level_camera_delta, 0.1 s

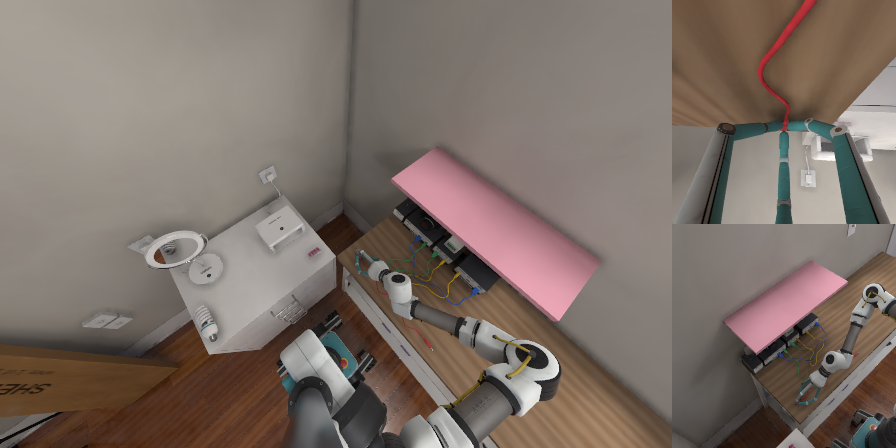R 103 982 352, -39 67 64, -92 -31 -23, 9, tips 0 -8 198, 8 8 199, -11 7 200. Base. Camera 1758, 0 88 47, 100 0 0

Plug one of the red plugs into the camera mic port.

R511476507500510500491t500509497i493487496m499500500 B500500500
